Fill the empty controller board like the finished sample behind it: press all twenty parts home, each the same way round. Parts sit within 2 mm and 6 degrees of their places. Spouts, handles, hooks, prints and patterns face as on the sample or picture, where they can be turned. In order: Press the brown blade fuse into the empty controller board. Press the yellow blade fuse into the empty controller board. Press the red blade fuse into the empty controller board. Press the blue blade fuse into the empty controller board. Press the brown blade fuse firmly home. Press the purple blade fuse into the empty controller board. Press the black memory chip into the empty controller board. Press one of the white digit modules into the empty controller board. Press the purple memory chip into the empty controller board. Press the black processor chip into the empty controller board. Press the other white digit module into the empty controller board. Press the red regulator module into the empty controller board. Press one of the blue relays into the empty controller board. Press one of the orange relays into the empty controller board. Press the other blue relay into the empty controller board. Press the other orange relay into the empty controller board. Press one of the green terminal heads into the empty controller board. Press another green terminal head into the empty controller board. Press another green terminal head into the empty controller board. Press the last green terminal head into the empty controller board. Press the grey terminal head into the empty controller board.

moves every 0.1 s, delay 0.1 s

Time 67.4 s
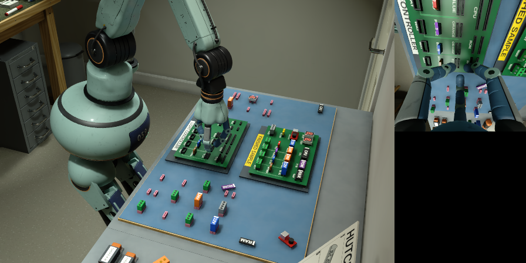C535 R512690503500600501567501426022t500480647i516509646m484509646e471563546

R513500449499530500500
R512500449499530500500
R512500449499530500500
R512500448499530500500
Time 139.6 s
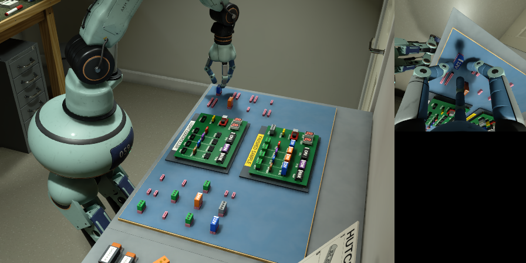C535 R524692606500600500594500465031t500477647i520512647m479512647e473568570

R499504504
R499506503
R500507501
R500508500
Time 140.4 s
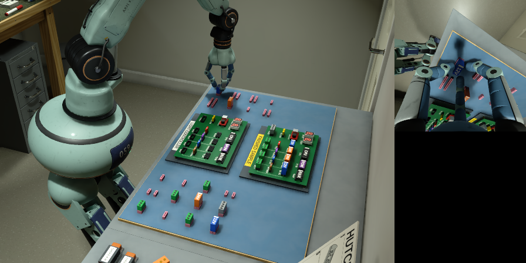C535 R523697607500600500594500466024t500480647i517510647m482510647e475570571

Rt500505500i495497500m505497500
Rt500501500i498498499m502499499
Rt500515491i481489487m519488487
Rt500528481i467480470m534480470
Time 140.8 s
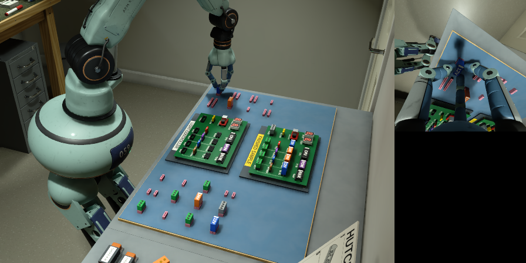C535 R523697607500600500594500466018t500483648i514508648m485509648e475570571

Rt500537472i461476458m539476459
Ri470477466m530477467
R500495500t500535474i468477464m532477465
R500489498
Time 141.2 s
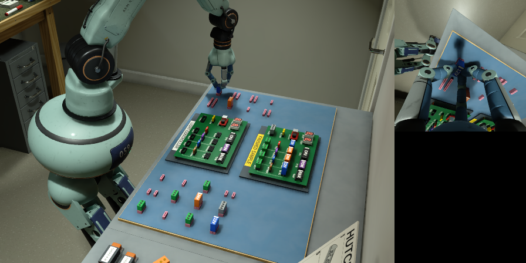C535 R523697607500600500594500466006t500485645i505507643m495507642e475570572

R499481489t500534475
R499476476
R498478463
R498485453500500501500
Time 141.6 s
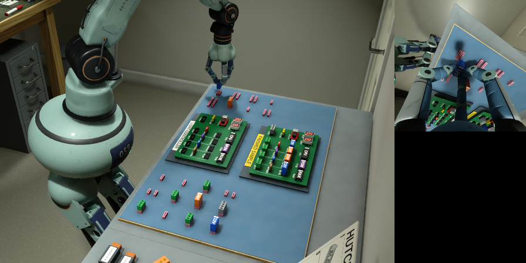C535 R523690602500600500594500466006t500485645i505507643m495507642e471566567

R498492450
R497495449499499501500
R497497449
R498499448
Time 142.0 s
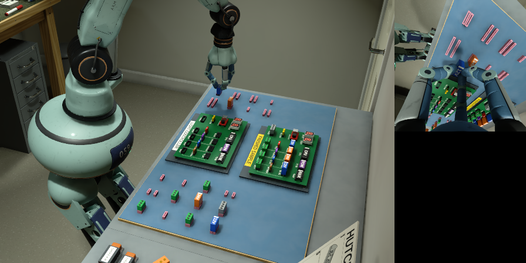C535 R522685581499600501594501466006t500485645i505507643m495507642e464562557

R498501449
R498501449
R497501448
R498502449
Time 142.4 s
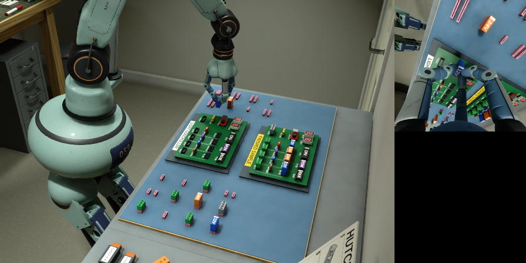C535 R521685558499600500594501466006t500485645i505507643m495507642e461560549

R498505450499499501500
R498508454
R499512469
R500514484
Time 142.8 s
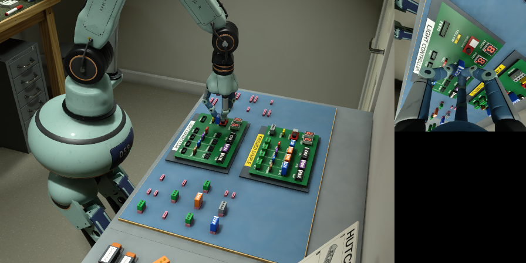C535 R520687537498600500594502467006t500485645i505507643m495507642e461560543

R500510494
hold
hold
hold
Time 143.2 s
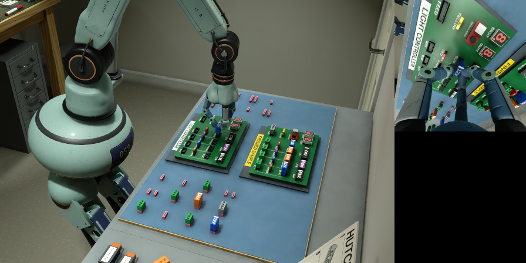C535 R520691532498600500594502467006t500485645i505507643m495507642e464562541

R500501500
R501502500500501500500
R500503500
R500504500
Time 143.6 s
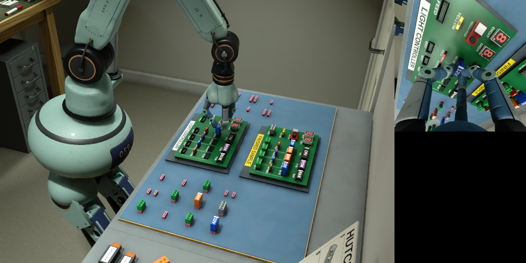C535 R520691532498600500594502467006t500485645i505507643m495507642e465562541

R500506500
R500507500
R500507500
R500509500
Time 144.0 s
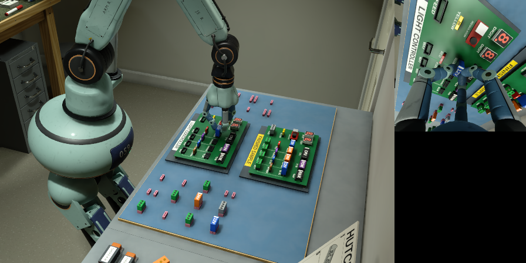C535 R520693532498600500594501466006t500485645i505507642m495507642e466563541

R500512500
R500514500
R500514500
hold
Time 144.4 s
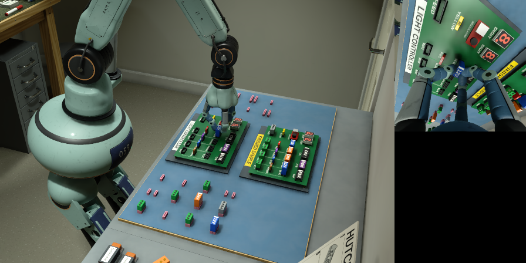C535 R520694532499600499594501466006t500486644i505508642m495508642e467563541

Rm531477466
hold
R500511500t500526483i474481475m525481476
R500504500t500509496i490493494m510493494
R501497500t500499500i501500500m499500500
R501496500t500497500i502501500m498501500
R500498500t500497500i503502500m498502500
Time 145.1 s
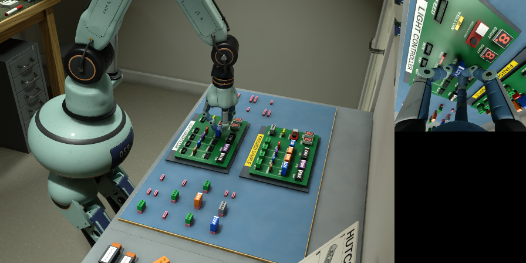C535 R520693532498600500594502466008t500484645i506508643m494508643e466563541

Rt500499499
hold
Rt500500501i505501501m495501501
Rt500498501i508501502m492501502
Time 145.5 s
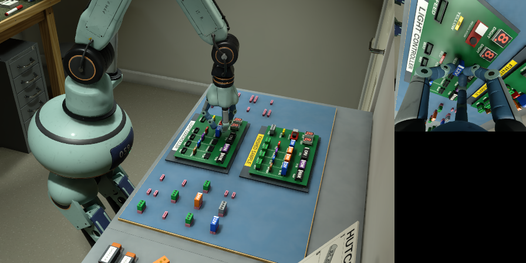C535 R520693532498600500594502466014t500481645i509510643m492510643e466563541

Ri508501503m491501503
Rt500497501i507501503m493501503
Rm495500502
Rm497500501
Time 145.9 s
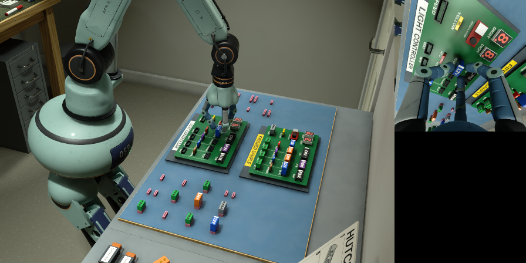C535 R520693532498600500594502466026t500479646i517511646m483511646e466563541

R500499500
R500496500i501500500
R500492502t500499500i502500500m498501500
R503483511
R505476523t500499500
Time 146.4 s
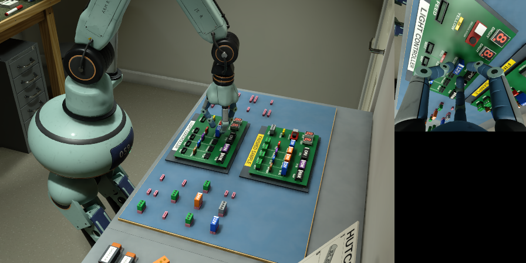C535 R520691533498600500594501466029t500478646i519511647m481511646e465562541

R509483537500500499500
R511495547
R513500552
R513500553
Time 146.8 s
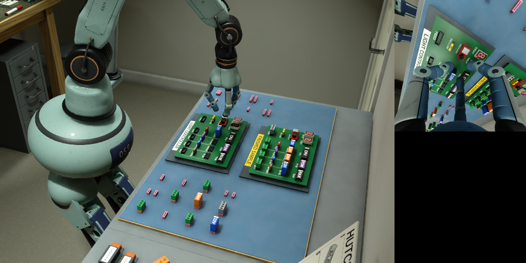C535 R523684548499600499594501466031t500477646i520511647m480512646e462560546

R513500553501501500500
R513501553
R512506551501500499500
R510512545
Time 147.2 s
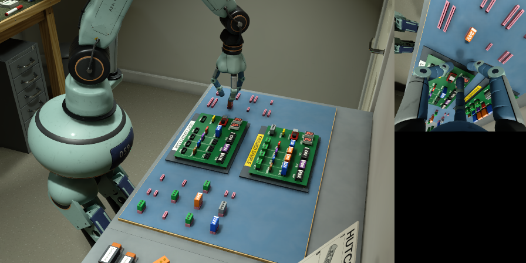C535 R529684571499600499594501466031t500477646i520511647m480512646e467563554

R507518528
R503521511
R501513501
R500504499
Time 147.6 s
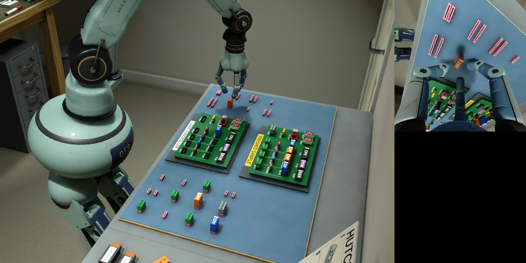C535 R532691584499600499594500466031t500477646i520511647m480512646e474568560

hold
hold
R500505500
R501509500
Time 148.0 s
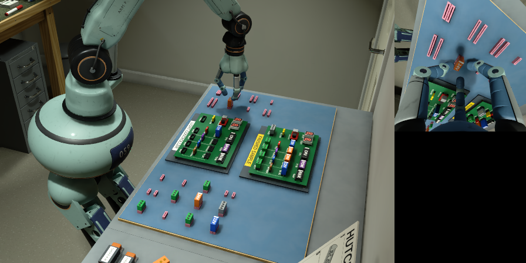C535 R532692584500600500594500466031t500477646i520511647m480512646e475568560

R501510500
R500509500t500505500i495498500m504498500
R499507500
R500504500t500505500i495497500m504498500
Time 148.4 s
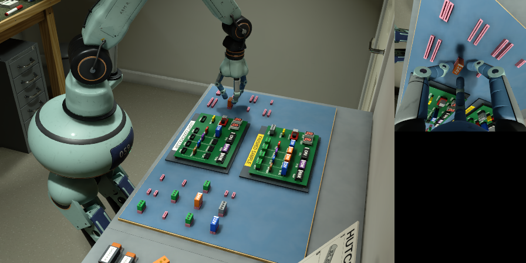C535 R532696584500600500594500466030t500478646i520511647m480512646e477570561

Rt500505500i495497500m504497500
Rt500505500i495497500m504497500
Rt500499500i499499500m504497500
Rt500508496i490494494m509495495
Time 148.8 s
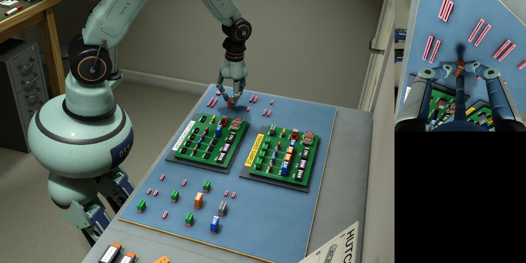C535 R532697584500600500594500466019t500483647i515509648m484509647e478570561

Rt500523487i473484480m526485481
Rt500535476i462477463m536479466
Rt500537472i466476463m533477465
R500495500t500537471i467477463m532478465
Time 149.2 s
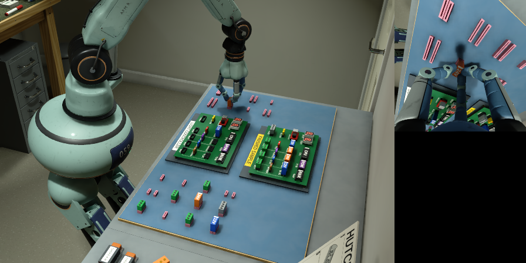C535 R532697584500600500594500466007t500484646i505507643m494507642e478570561

R500488500t500535474
R499474498
R498461494m531477466
R496456484
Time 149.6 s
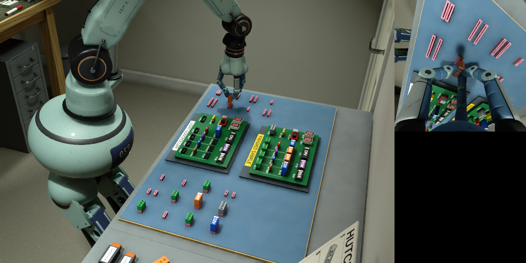C535 R532691583500600500594500466006t500485645i505508643m495508642e474568560

R493460472
R490474460
R488489452500499500500
R487497448
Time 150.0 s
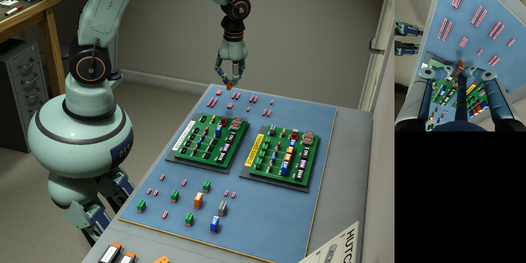C535 R529675572500600500594500466006t500485645i505508643m495508642e462560553

R486499447
R486500447499500501500
R487501448
R487503447
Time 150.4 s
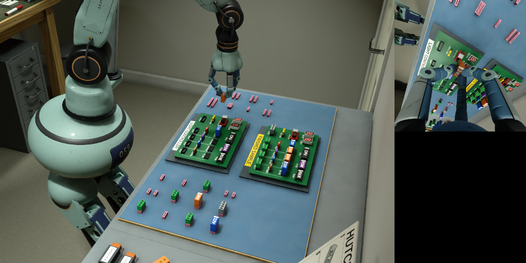C535 R523674549500600501594500467006t500485645i505508643m495508642e455557547

R487509450499499500500
R490522459
R493534470
R497535483
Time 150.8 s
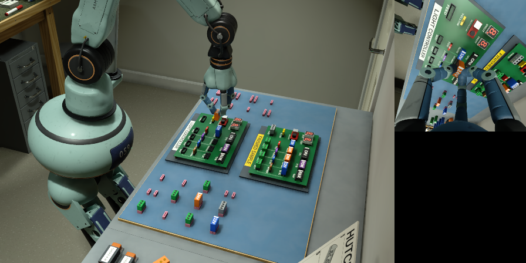C535 R518679528500600501595500468006t500485645i505508643m495508642e455558542

R499527494
R499515500
R499505500500500500500
R500500500
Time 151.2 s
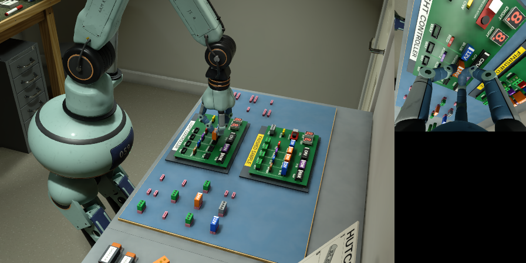C535 R517691524500600500595500468006t500485645i505508643m495508642e462561539

hold
hold
hold
R500501500
R500502500500499500500
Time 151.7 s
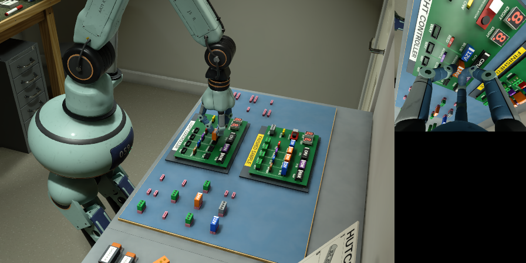C535 R517691524500600500595500468006t500485645i505508643m495508642e462561539

R500503500
R500504500
R500506500
R500508500
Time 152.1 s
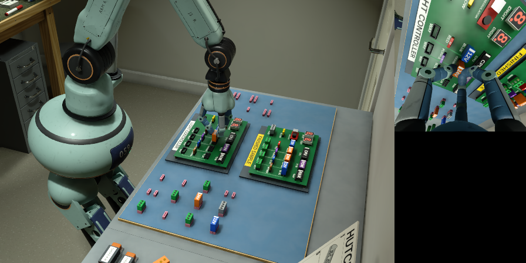C535 R517692524500600500595500468006t500485645i505508643m495508642e463562538

R500508500
R500509500
R500512500i468476464
R500514500
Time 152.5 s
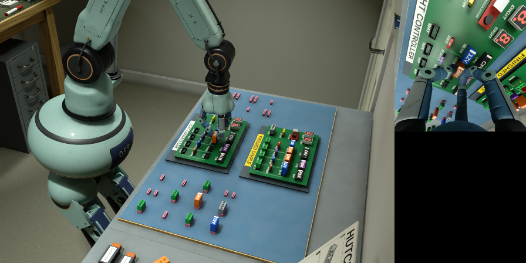C535 R517694524500600500595500468006t500486645i504508643m495508642e465562538

R500514500
hold
hold
R500505500t500519490i481486485m518486486
R500497500t500501500i499500500m501500500
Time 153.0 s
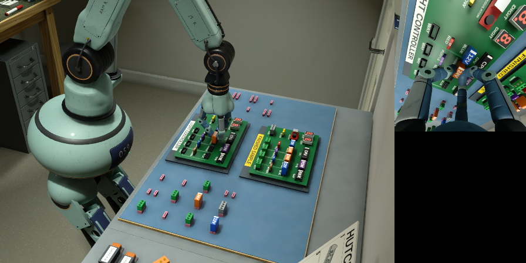C535 R517694524500600500595500468006t500486644i504509643m495509642e465563538

R501497500t500498500i501501500m499501500
R500498500t500496499i503502499m497502499
Ri502501499m498501499
hold
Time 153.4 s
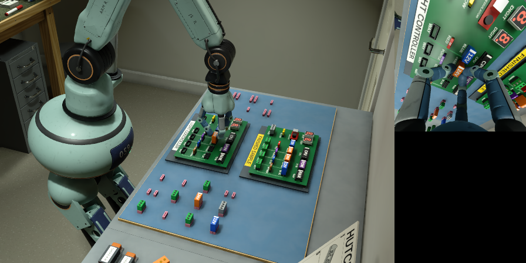C535 R517693524500600500595500468013t500482645i507510643m492510642e464562538

R500500500t500501500i503501500m498501500
hold
Rt500500501i504501501m498500501
Rt500498501i506500502m495500502
Ri505500502
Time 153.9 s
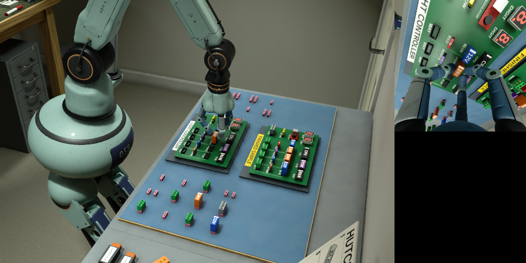C535 R517693524500600500595500468017t500482645i511512643m490511643e464562538

Rt500497501i505500502m494500503
Ri504500502m495500502
R500496500t500498501i504500502m495500502
R500492498t500498501i504501501m496501501
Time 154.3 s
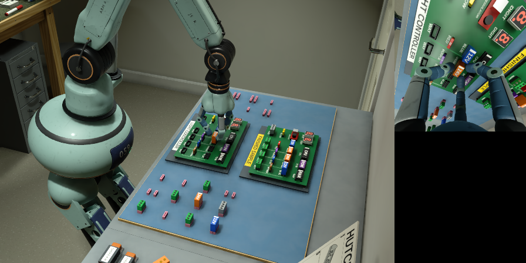C535 R517693524500600500595501468025t500479646i517511646m484511645e464562538

R500486487
R499483473t500498500
R499488460500501500500i501500500
R499497453
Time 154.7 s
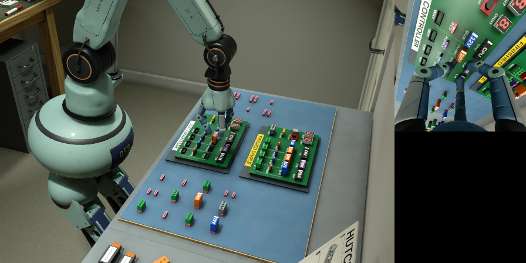C535 R516687516500600500595500468030t500477647i520512646m480512646e460561537

R499500449
R499500448
R498500449
R498500448499501500500
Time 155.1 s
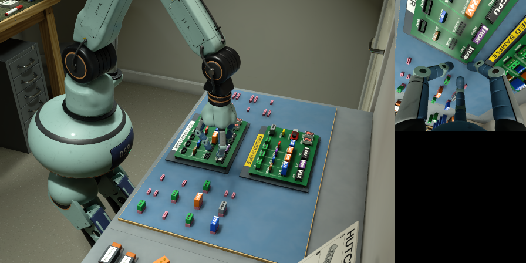C535 R516686494500600501595501468030t500476646i520512646m480512646e463563530

R498501449
R498501449
R498500449
R498500449
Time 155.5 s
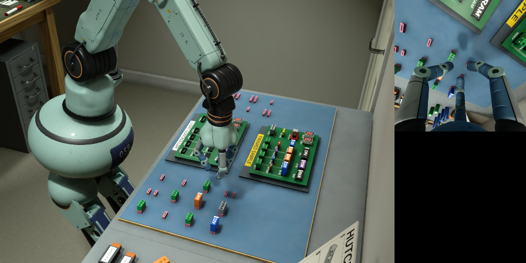C535 R515687471500600501594501467031t500476646i520512646m480512646e465568519

R499500449499501499500
R499501449
R499503450
R499507456
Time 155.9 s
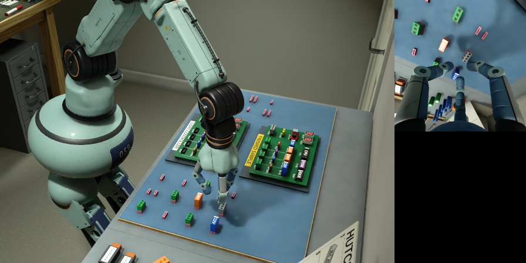C535 R514687449500600501594500466031t500476646i520512646m480512646e468575508

R499513472
R499516488
R500511497
hold
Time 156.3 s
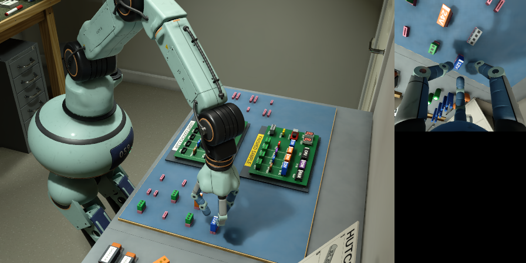C535 R513692439500600500594500466031t500476646i520512646m480512646e469583499

hold
hold
R501504501500501500500
R501509502
R500510501
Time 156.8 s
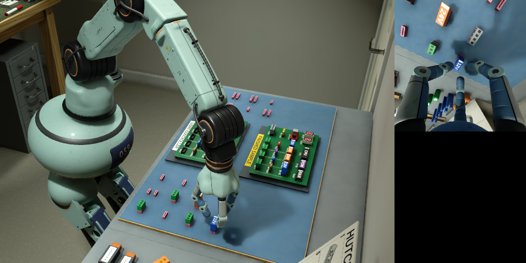C535 R513693439500600500594500465031t500476646i520512646m480512646e470584499

R500509500t500505500i496497500m504498500
R500507500
R500504501m504498500
R500502501t500505500i496498500m504497500
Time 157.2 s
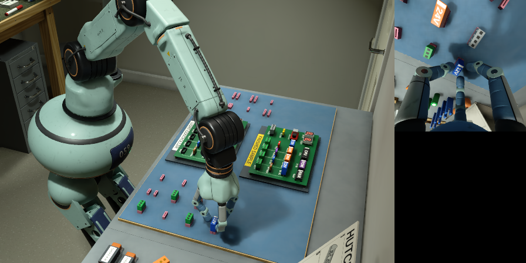C535 R513697439500600500594500465025t500480646i518510647m483510646e471585498

Ri496498500m504497500
Rt500500501i496498500
Rt500507496i491495495m509495495
Rt500522487i475485481m525485481
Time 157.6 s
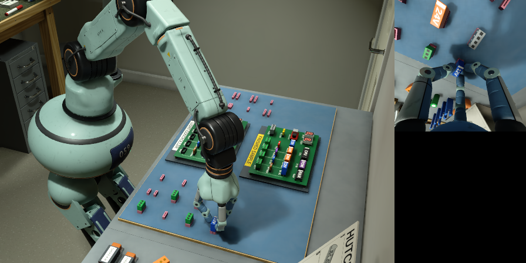C535 R513697439500600500594500465018t500482647i515509647m486509647e471585498

Rt500534476i464478465m536478465
R500499499t500536473i467477465m533477465
R500495499t500536473i471477469m529477469
R500489502t500535475i469478466m531478466
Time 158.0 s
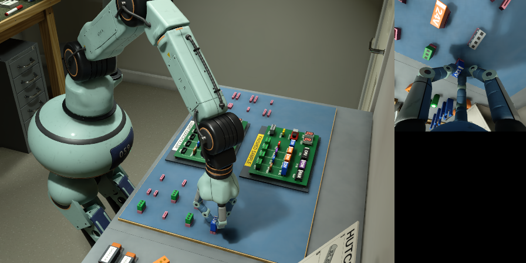C535 R513697439500600500594500465006t500485645i505507642m495507642e471585497

R500482514
R499477528
R498481541500499500500
R497488549
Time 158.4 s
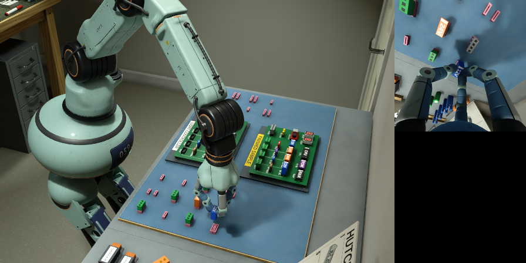C535 R513690445501600500594499465006t500485645i505508642m495508642e469579503

R498494553
R498497553
R497498554501499501500
R497499553
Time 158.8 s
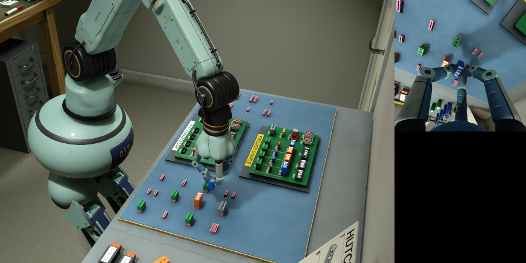C535 R512687467501600499594499466006t500485645i505508642m495508642e465569516

R497500553
R498501553
R498502553
R498504549
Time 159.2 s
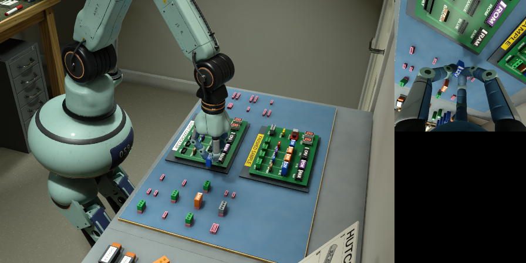C535 R512687490500600500594500467006t500485645i505508642m495508642e461563528

R498508534
R499511519501499500500
R500508508
hold
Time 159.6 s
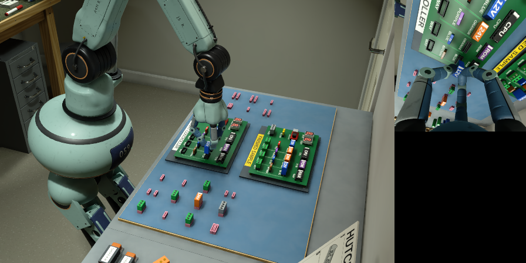C535 R511690506500600500594500467006t500485645i505508642m495508642e460561533

hold
hold
R500501499500501500500
R499502499500502500500
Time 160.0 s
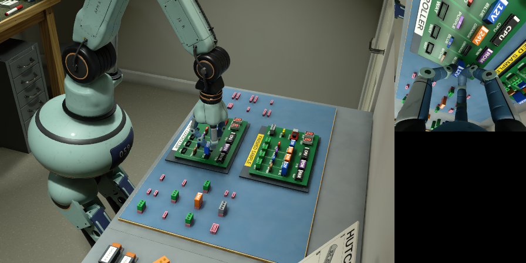C535 R511691506500600500595500467006t500485645i505508642m495508642e461562533

R499503499
R500505500
R500506500
R500507500
